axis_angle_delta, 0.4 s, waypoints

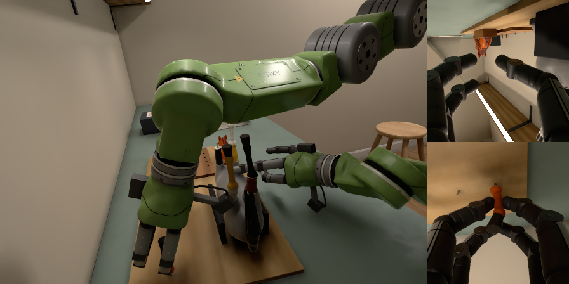R 762 -57 58, 34 -11 -93, 31 95 0, 5, tips 18 -10 146, 18 11 146, -18 6 145, -18 -4 145. L 492 -208 78, 35 -91 -22, 94 35 8, 21, tips 18 4 145, 18 -33 147, -18 -33 146, -18 108 124. Base. Camera 733 260 359, -24 -89 -38, -94 31 -12

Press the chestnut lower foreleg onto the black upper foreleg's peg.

right position: -0.4 -0.5 6.7; rotation: 0.01 -0.08 -1.00 0.4; gripper: 0.0; thumb: 0.0 1.6 -0.8; index: 0.0 -2.2 -1.1; middle: 0.0 -2.0 -1.1; ring: 0.0 2.1 -1.2
left position: -0.1 0.1 -1.3; rotation: -0.24 0.97 0.00 4.5; gripper: 2.2; thumb: 0.0 0.0 0.0; index: 0.0 0.0 0.0; middle: 0.0 0.0 0.0; ring: 0.0 -0.1 0.2
base: 0.0 0.0 0.0
